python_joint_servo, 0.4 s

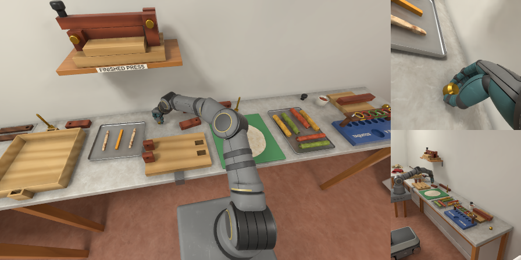R joints 9 62 50 67 -46 33 0, 623 239 14, 0 -1 -100, 77 64 0, 20, tips 13 23 104, 17 56 105, 3 55 105. Torso joints 522. Base. Head -10 50. Camera 16 146 630, 63 -11 -77, -17 -99 0
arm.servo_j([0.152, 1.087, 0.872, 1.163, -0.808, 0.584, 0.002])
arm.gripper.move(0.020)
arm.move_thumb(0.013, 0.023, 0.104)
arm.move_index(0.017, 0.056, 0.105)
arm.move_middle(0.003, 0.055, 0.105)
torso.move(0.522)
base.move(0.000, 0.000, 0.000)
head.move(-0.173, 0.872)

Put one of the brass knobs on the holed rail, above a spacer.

arm.servo_j([0.159, 1.067, 0.882, 1.168, -0.799, 0.599, 0.000])
arm.gripper.move(0.005)
arm.move_thumb(0.014, 0.037, 0.100)
arm.move_index(0.017, 0.045, 0.102)
arm.move_middle(0.003, 0.050, 0.103)
head.move(-0.171, 0.872)
